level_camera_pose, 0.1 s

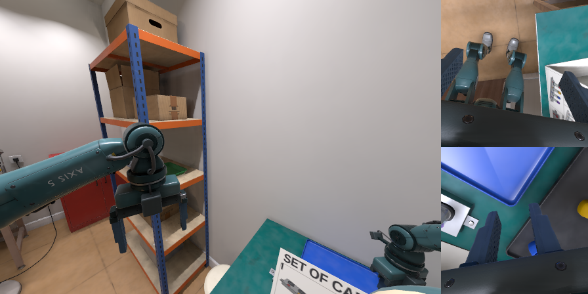R 506 538 323, 0 100 0, 100 0 7, 33. L -142 261 267, 0 100 0, 88 0 47, 110. Base. Camera 633, 0 24 97, 100 0 0
R627634331500600500600500507033 L464565317500600500588500547110 B500500500

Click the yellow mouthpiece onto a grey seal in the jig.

R639637326500600500600500492033
